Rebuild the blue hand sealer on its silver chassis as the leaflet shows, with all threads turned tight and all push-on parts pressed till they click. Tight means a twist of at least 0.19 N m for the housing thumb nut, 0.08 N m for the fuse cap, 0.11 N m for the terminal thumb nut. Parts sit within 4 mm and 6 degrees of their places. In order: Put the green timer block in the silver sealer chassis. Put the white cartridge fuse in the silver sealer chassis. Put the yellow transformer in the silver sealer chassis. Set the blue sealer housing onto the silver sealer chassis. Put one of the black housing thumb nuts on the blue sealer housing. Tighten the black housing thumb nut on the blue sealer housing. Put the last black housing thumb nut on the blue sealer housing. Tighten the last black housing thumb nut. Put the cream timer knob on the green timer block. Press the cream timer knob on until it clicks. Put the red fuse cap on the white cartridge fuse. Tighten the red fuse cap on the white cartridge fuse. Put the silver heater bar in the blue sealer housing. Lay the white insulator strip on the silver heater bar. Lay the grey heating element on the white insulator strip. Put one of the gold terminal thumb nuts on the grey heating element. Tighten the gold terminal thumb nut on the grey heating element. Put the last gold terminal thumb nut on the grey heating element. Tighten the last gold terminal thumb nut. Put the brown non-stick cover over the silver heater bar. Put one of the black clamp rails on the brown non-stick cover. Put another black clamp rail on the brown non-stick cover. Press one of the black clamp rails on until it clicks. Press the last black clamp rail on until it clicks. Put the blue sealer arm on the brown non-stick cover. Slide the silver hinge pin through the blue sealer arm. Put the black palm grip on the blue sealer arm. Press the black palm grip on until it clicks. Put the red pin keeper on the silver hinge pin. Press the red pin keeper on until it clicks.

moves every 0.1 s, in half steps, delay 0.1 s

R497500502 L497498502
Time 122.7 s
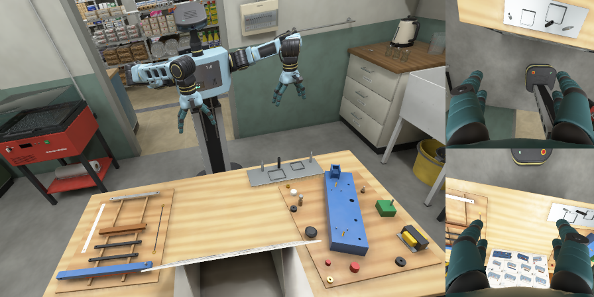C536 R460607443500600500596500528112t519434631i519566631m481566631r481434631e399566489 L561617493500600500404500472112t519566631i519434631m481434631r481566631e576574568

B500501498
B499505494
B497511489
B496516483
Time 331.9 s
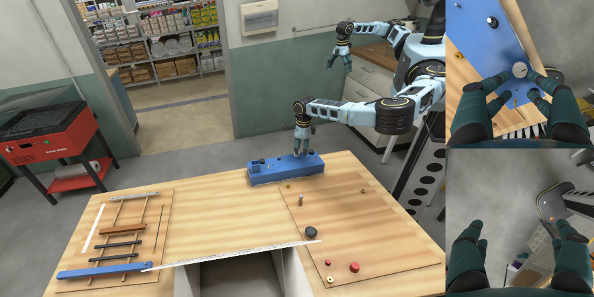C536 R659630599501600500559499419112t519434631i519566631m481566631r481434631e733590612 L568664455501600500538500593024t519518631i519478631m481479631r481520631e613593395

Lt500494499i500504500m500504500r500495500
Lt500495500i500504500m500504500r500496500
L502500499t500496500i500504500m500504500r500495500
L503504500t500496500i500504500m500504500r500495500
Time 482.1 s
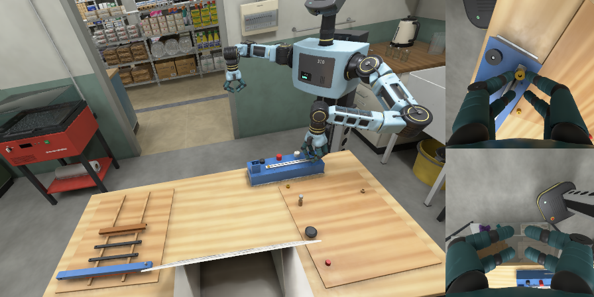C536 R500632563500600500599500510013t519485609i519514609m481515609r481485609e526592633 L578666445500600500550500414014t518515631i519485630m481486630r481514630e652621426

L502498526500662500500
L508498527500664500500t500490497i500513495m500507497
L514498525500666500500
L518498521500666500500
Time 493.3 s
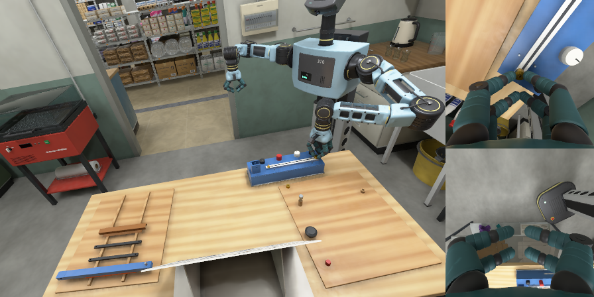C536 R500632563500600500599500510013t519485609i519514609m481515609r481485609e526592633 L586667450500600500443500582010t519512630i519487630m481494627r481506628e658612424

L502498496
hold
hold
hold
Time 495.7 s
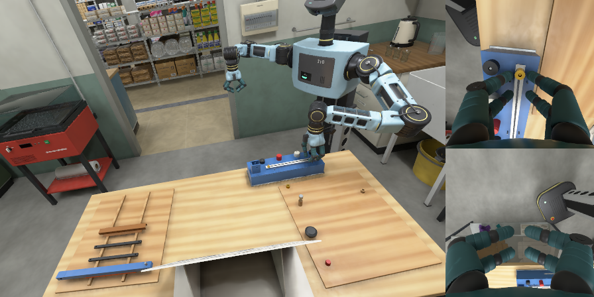C536 R500632563500600500599500510013t519485609i519514609m481515609r481485609e526592633 L577667446500600500524500403021t519519631i519482631m481482631r481518631e651620426

hold
hold
Lt500496501i500505500m500505500r500496501
L503500500502510499500
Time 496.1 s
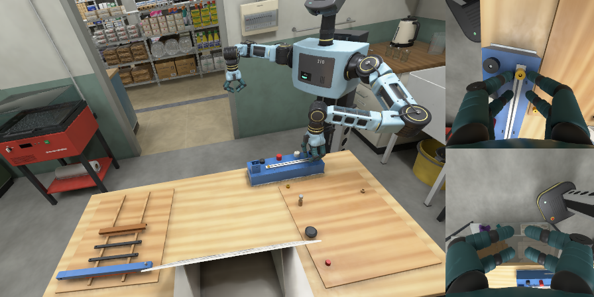C536 R500632563500600500599500510013t519485609i519514609m481515609r481485609e526592633 L577667446500600500528500404021t519518631i519482631m481482631r481518631e651620426

L503500508502550499500t500496500r500496500
L502500516502598499500t500497499i500505499m500505499r500496499
L504498522500638500500t500493497i500511496m500511496r500490496
L508498524500656500500t500490496i500517493m500515494r500485494
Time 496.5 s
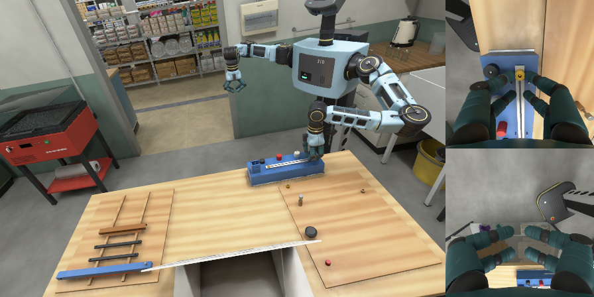C536 R500632563500600500599500510013t519485609i519514609m481515609r481485609e526592633 L577667447500600500499500400013t519514631i519486631m481488631r481513631e651620426

L512498523501662502500m500513494r500487494
L518498521500664500500m500508496r500492496
L522498516500666500500t500492497i500514494m500505497r500495497
L526498511500666500500t500494498i500512495m500504499r500497499
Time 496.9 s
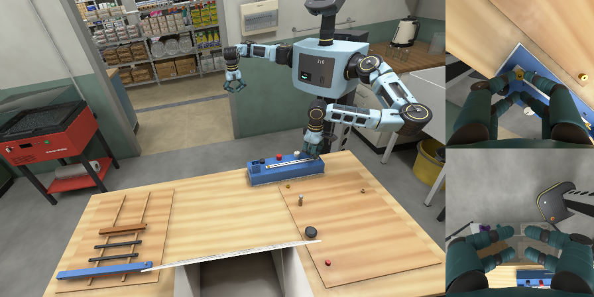C536 R500632563500600500599500510013t519485609i519514609m481515609r481485609e526592633 L579667451500600500424500436010t519513631i519487631m481495628r481506628e651618425

L526498505500666500500i500511496m500502499
L527498500500666500500t500495498r500498499
L528498494500666500500i500510496m500502499r500498499
L524500489500666500500t500496499m500501500r500499500
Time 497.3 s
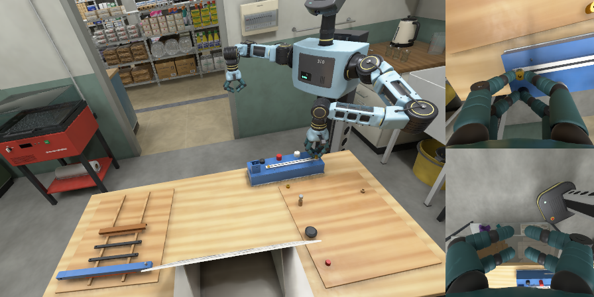C536 R500632563500600500599500510013t519485609i519514609m481515609r481485609e526592633 L583667451500600500402500519011t519513631i519487631m481494629r481507629e654615424

L522500483500666500500i500509497
L518498481500658500500
L512498486500616500500r500499500
L506500491500568500500t500497499i500507497m500499500r500501500
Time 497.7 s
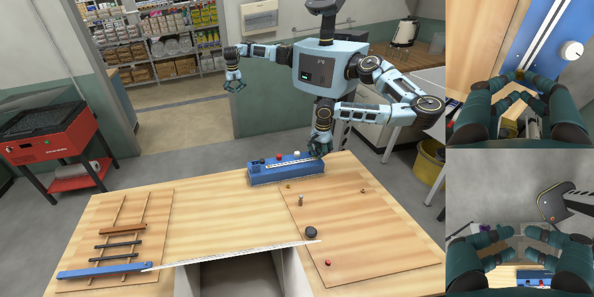C536 R500632563500600500599500510013t519485609i519514609m481515609r481485609e526592633 L586667449500600500451500587011t519514631i519487631m481493629r481508629e658612424

L503500498i500506497m500498500r500502500
Lt500498499i500505498m500497501r500502501
Lr500502501
Lt500496498i500508497m500502499r500498499
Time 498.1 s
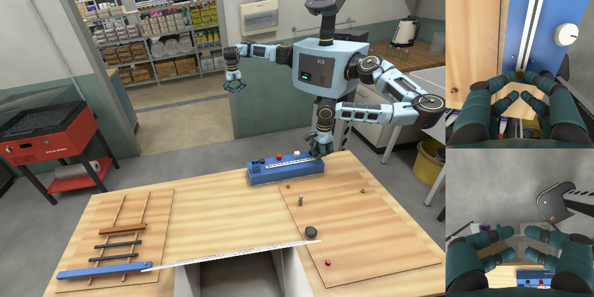C536 R500632563500600500599500510013t519485609i519514609m481515609r481485609e526592633 L587667448500600500469500595012t519514631i519486631m481491630r481510630e659611424

Lt500496499m500503499
L501498502500494500500t500499500i500502499m500501500r500499500
L500498503500482500500t500501500i500499500m500498500r500502500
L496498508500442500500t500504500i500496500m500495501r500505501
L491500514500398500500t500505500i500496500m500494501r500506501
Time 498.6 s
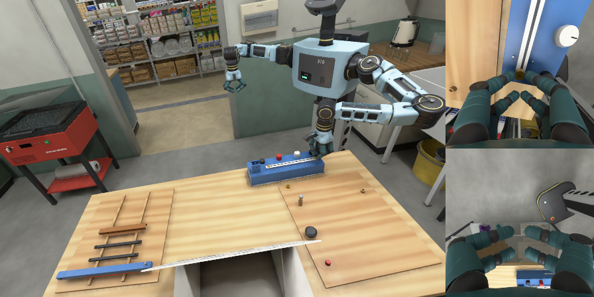C536 R500632563500600500599500510013t519485609i519514609m481515609r481485609e526592633 L587667449500600500465500594014t519515631i519485631m481492629r481509629e659611424

L488500517500362500500t500503500
L483500518500346500500i500498500m500494501r500505501e474516499
L480498513500340500500m500495501r500504501
L479498508500338500500m500496501r500504501
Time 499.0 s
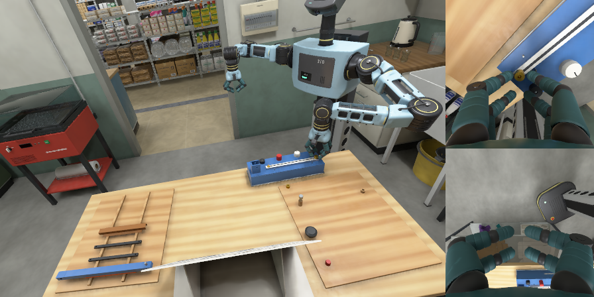C536 R500632563500600500599500510013t519485609i519514609m481515609r481485609e526592633 L584667451501600500413500549021t519519631i519482631m481485630r481515630e656614424

L477498502500336500500m500497500
L476500498500336500500m500498500
L477500492500336500500
L480500487500336500500
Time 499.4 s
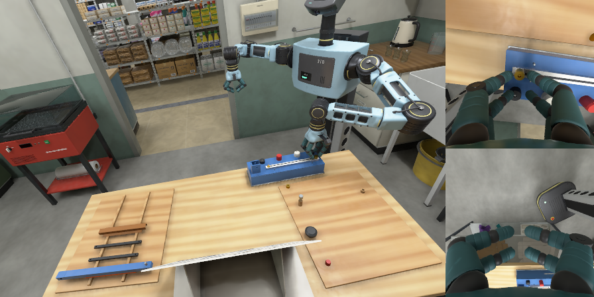C536 R500632563500600500599500510013t519485609i519514609m481515609r481485609e526592633 L580667451501600501406501465021t519519631i519481631m481482631r481518631e652616424

L484500482500338500500
L489500478500338500500
L495500476499338498500
L499498476499344498500
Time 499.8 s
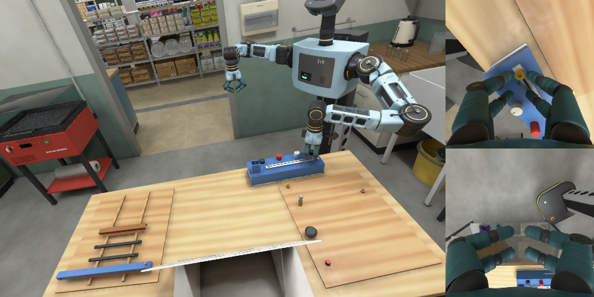C536 R500632563500600500599500510013t519485609i519514609m481515609r481485609e526592633 L578667448500600501467501406021t519519631i519481631m481482631r481518631e650619425

L501500482500386500500
L503500490500432500500
hold
hold
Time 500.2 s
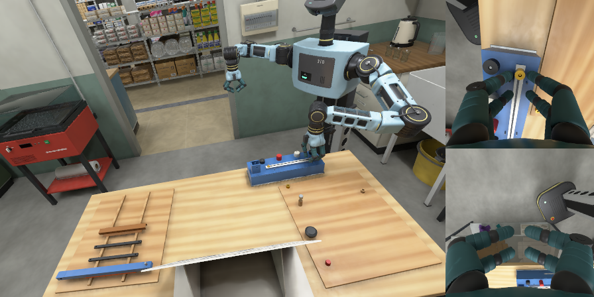C536 R500632563500600500599500510013t519485609i519514609m481515609r481485609e526592633 L577667446500600501526501403021t519519631i519481631m481482631r481518631e651621426

hold
hold
L503498500498502501500t499495500i500506500m500505500r500495500
L501498502498510501500
L502498509498552501500t500495500
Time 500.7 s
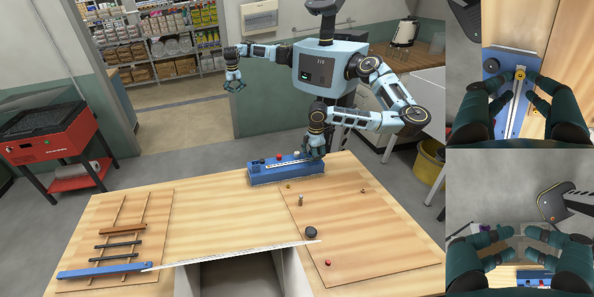C536 R500632563500600500599500510013t519485609i519514609m481515609r481485609e526592633 L578667446500600501528501404019t519518631i519482631m481482631r481517631e651621426

L502500516498598501500t500498499i500505498m500504499r500496499
L504500522498636501500t500494497i500510495m500508496r500491496
L508500524500656500500t500491496i500516493m500514494r500486494
L514498522500662500500t500491496i500516493r500488494
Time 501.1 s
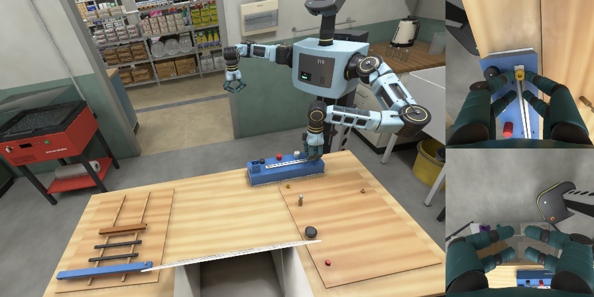C536 R500632563500600500599500510013t519485609i519514609m481515609r481485609e526592633 L577667447500600500489500401012t519514631i519486631m481489630r481511630e651620426

L518498521500664500500t500491496i500516493r500491496
L522498516500666500500t500491497
L526498511500666500500
L526498505500666500500
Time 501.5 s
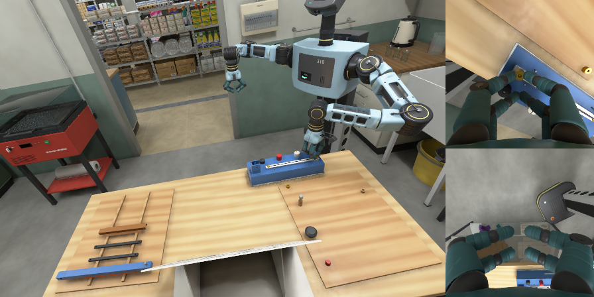C536 R500632563500600500599500510013t519485609i519514609m481515609r481485609e526592633 L580667451500600500417500444010t519513630i519487631m481494628r481506628e652618425

L527498500500666500500
L528498494500666500500
L524498489501666502500
L522498483500666500500
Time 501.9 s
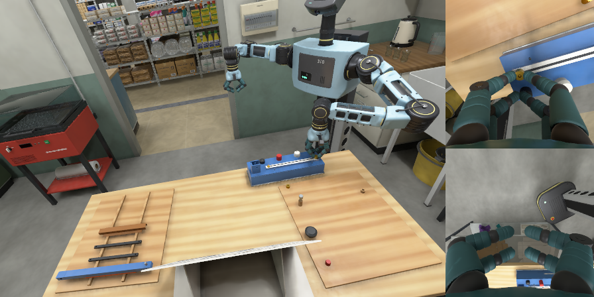C536 R500632563500600500599500510013t519485609i519514609m481515609r481485609e526592633 L584667451500600500404500530010t519513630i519487631m481494628r481506628e655615424

L518498481500658500500
L512498486500616500500
L507498492500568500500t499493497i501514495m500505498r500495498
Lt499491496i501514494m500506497r500494497
